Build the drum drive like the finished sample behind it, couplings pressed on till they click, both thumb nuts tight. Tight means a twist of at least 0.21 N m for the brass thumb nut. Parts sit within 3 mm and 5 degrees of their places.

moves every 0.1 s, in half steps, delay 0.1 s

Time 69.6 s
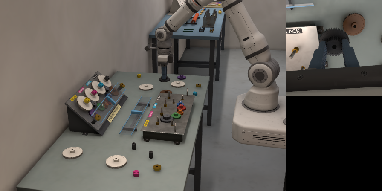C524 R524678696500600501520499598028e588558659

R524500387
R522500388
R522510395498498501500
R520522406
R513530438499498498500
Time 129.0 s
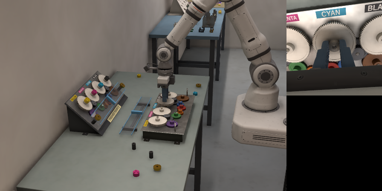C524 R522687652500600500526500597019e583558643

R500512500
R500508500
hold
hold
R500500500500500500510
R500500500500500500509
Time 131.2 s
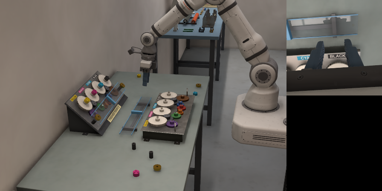C524 R493676686486599503520500598037e575565656

R431498584503494512500
R430500585503494512500
R430500585503496512500
R430500585503496512500
R430504585502496513500
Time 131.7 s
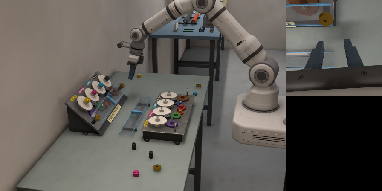C524 R474676708476597504516500599037e565577668

R431508584502494513500
R431512584503494512500
R432516581503496512500
R432524581502496513500
R435536579502496513500
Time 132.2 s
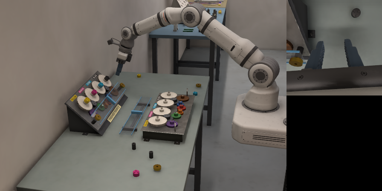C524 R456681730465594504511500599037e555597681

R439548573502496511500
R449562557502496511500
R464566539502496511500
R480552521501498509500
R491534508500498507500
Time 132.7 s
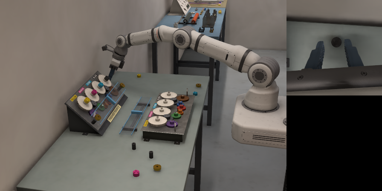C524 R446694741459591504508500600037e548623690

hold
R500504500
hold
hold
R500508500
R502516499
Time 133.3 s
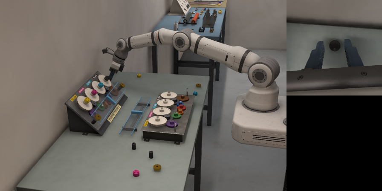C524 R446697742457590503508500600037e548624690

R502528499
R500532500
R500530500
R500520500
R502510499
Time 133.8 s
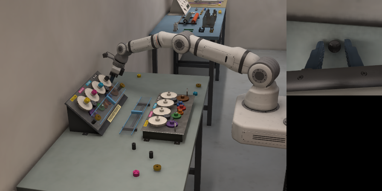C524 R446704741457590503508500600037e547628691

hold
hold
R500498500501500502464
hold
R500498500500500500500
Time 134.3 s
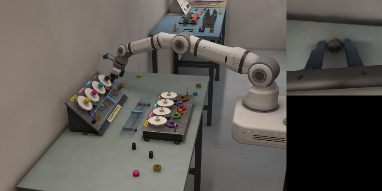C524 R446704741456590504508499600035e547627691

hold
hold
hold
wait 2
R500488500500496500500
R501474497500490500500
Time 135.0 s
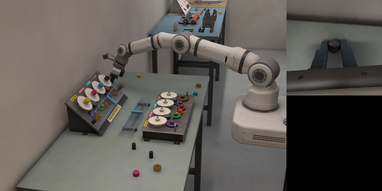C524 R446704741457590503507500600023e547627691

R507450493500482500500
R516432484500474500500
R533424470500468500500
R545428457500464500500
R558438446500464500500
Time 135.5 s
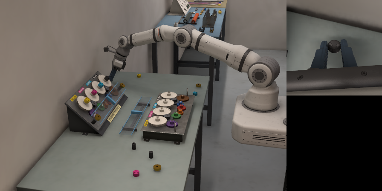C524 R451689737457590495486499599023e552611689

R566452440499464498500
R572466436499464498500
R574474435499462498500
R576480434499460498500
R577486432499460498500
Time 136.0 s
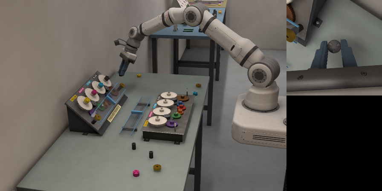C524 R469679721461590481454499589023e564587683

R580490433499460498500
R578494434499460498500
R578498434499462498500
R579500431499462498500
R580500433500460500500
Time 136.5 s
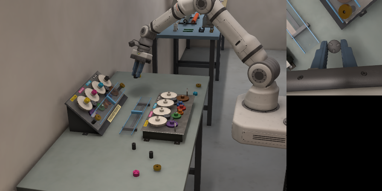C524 R492677702472590467423500564023e573574676

R578500434500460500500
R578502434499462498500
R578502434499462498500
R580504436499464498500
R578506437500464500500
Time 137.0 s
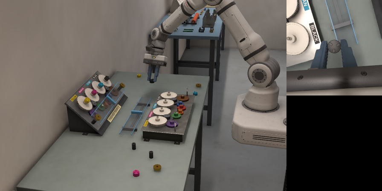C524 R511677686483590460407499537023e582565669

R573510440500464500500
R564512449499466498500
R542516466499472498500
R522518483500478500500
R508512494500486500500
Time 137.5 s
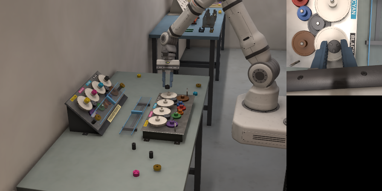C524 R527680673496590456400499508023e585561664

R502504499
hold
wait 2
R501502502
R501506502
R500508500
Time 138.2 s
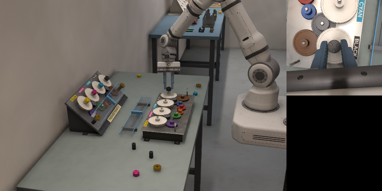C524 R527682673498590456400499504023e584562665

R500510500
hold
hold
hold
R500510500
R500516500
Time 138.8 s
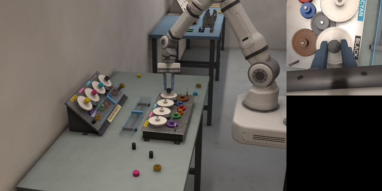C524 R527683673498590456400500504023e583563665

R502522499
R501526497
R502532496
R501536494
hold
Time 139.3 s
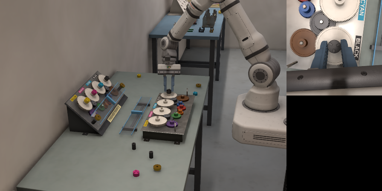C524 R527685673497590456400499504023e582564666

R501528494
hold
hold
R502520496
R501514497
R502506499
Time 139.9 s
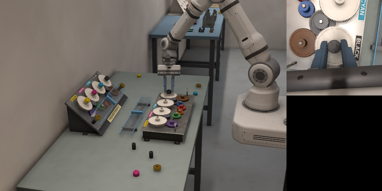C524 R527685673497590456400499504023e582564666

R500498500
R500496500
hold
hold
R500500500
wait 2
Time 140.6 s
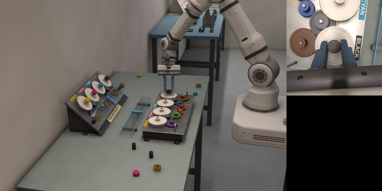C524 R527685673498590456400500504023e582563666

hold
R500500500500500500510
R500500500500500500508
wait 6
R502498499
R500492500
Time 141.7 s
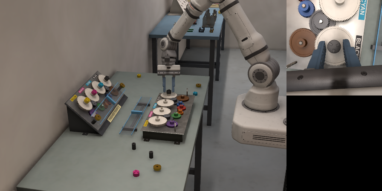C524 R527685673498590456400500504031e582563666

R500486500
R500482500
R505478504502504499505
R511478512504512499500
R522482521507522500500
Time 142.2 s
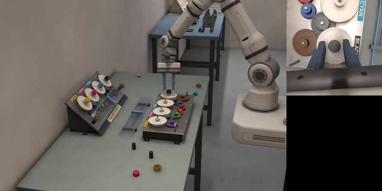C524 R528681674497590457400500507031e586561664

R530492530509528499500
R537498536508530497500
R538502537508530497500
R538502537509532496500
R538502537511534495500
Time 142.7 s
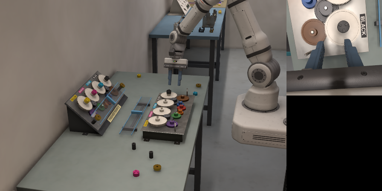C524 R536680682488593466405500532036e595557663

R539504539511536495500
R539506539511536495500
R539508539510536493500
R539508539510536493500
R539510539509538492500
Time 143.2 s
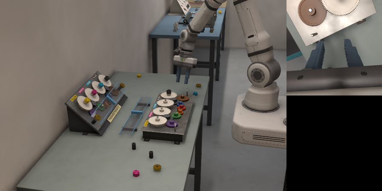C524 R546681693484597480421500561036e602554663

R540512538509538492500
R539516536508536490500
R539520536508536490500
R538524534506536491500
R536528531505536489500
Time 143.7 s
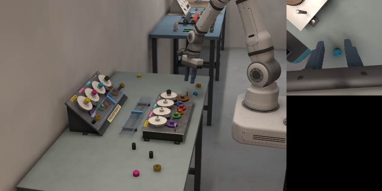C524 R557685703486599492446500584036e604554665

R531532527505536489500
R522536521505534489500
R516534513505532489500
R510528508503530491500
R508522504503530491500
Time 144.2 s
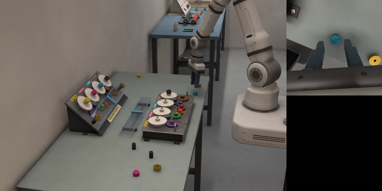C524 R563694709494600499475500597036e600557671

R505516504502528492500
R501508502500522493500
R500502500499512496500
R500500500
hold
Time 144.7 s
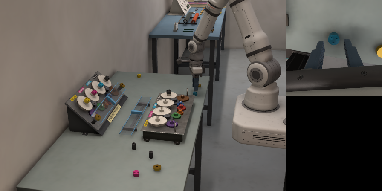C524 R564697709500600500494500600036e598559672

hold
R502506499
R502516499
R500528500
R500534500
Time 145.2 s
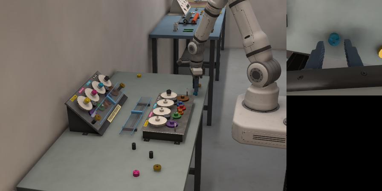C524 R564700709500600500494500600036e596560674

R500530500
R500520500
R500510500
hold
hold
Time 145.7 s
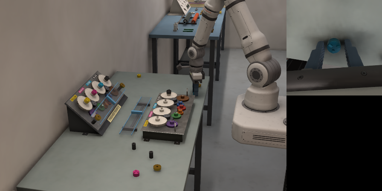C524 R564705709500600500494500600036e593563678

R500500500500500500464
hold
hold
hold
hold
hold
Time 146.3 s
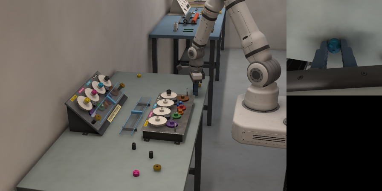C524 R564705709500600500494500600023e593563678

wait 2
R499484498500504500500
R498466497500506500500
R492440488500510500500
R483422475500514500500
R468420457500516500500
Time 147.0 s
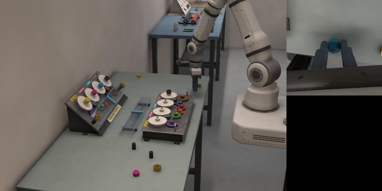C524 R562694707500600500501500600023e599557669

R455430438500516500500
R445446426500518500500
R440458420500520500500
R437470415498522501500
R434478414498522501500
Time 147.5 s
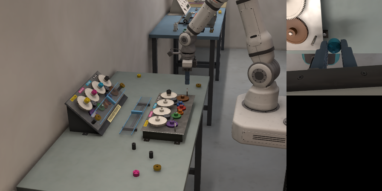C524 R548680687500600501518499598023e602552653

R435488412497522499500
R433492410497522499500
R432496411498520501500
R433500413498520501500
R438508416498518501500
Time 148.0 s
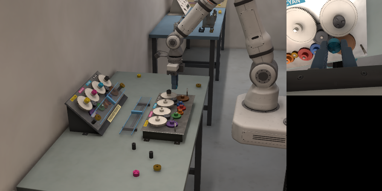C524 R531677663500600501537499593023e595553646

R444516425500516500500
R461522449500514500500
R480526475498512501500
R493516493
R499506498
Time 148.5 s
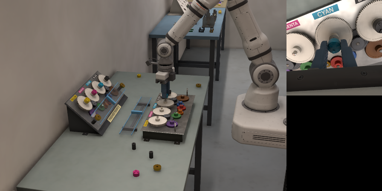C524 R522682652500600500548500588023e587556643

hold
hold
R501502502
R501504502
R500508500
R498510501
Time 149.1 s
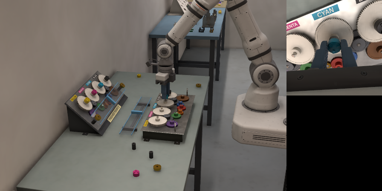C524 R522683652500600500547500588023e586557643

hold
R500502500
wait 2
R500508500
R500516500
R500522500
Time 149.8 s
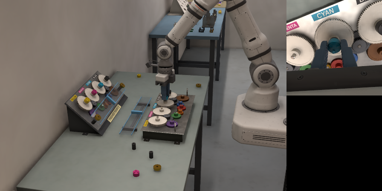C524 R522684652500600500547500588023e585557643

R503526501
R503532501
R503536501
R503536501
hold
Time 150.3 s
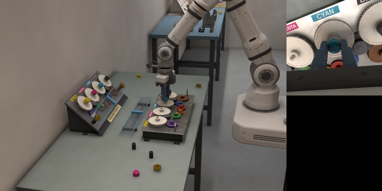C524 R522686652499600500547501588023e584558643

hold
hold
R503520501
R503512501
R502504499
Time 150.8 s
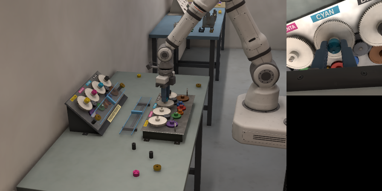C524 R522686652499600500547500588023e584558643

R500496500
hold
hold
R500494500500500500510
R500494500500500500509
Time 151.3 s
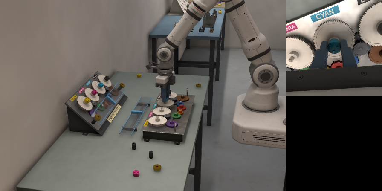C524 R522686652500600500547500588023e584558643

hold
hold
R500498500
R500488500
R499474506500500500504
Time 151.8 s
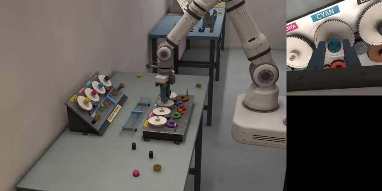C524 R522685652500600500547500588032e585557643

R492464534501498502500
R484466569502498503500
R477474593502496503500
R474484603502496503500
R473492609503496505500
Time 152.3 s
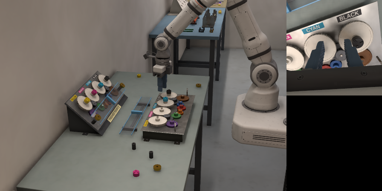C524 R517677673497600501545500589036e587557649

R473494609503494505500
R473496609505494507500
R473498609505494507500
R471498607505494507500
R471498607505494507500
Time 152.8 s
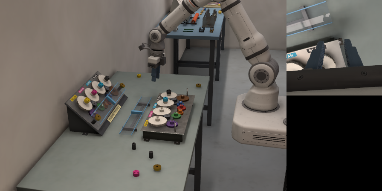C524 R510676699492600504540500592036e582563662

R471500607505494507500
R471500610503494508500
R471500610503494508500
R471500607503494508500
R471502607505494507500
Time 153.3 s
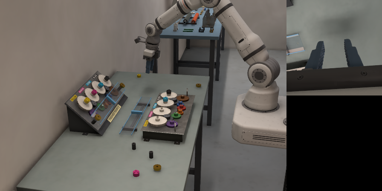C524 R502676728485599505535500594036e576572676

R471504607505494507500
R471506607503494508500
R471508607503496508500
R471514607503496508500
R473522606503494508500
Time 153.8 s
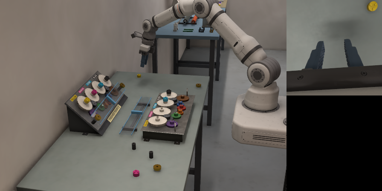C524 R494678756479598506530500595036e570589693

R474532603503494508500
R475544597505496507500
R477558579503496505500
R483568560502496506500
R489558534502496506500
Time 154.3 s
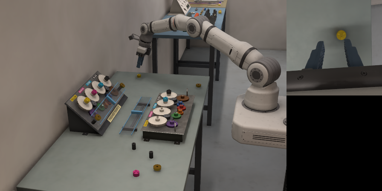C524 R487691779474596507526500597036e565618708

R494540516503496505500
R498518504502498503500
hold
hold
hold
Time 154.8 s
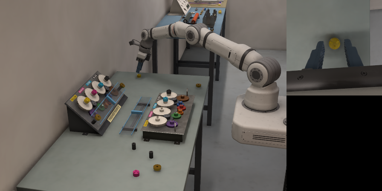C524 R487697781472596507524500597036e565622709

hold
hold
R500506500
R500514500
R500528500
R500534500
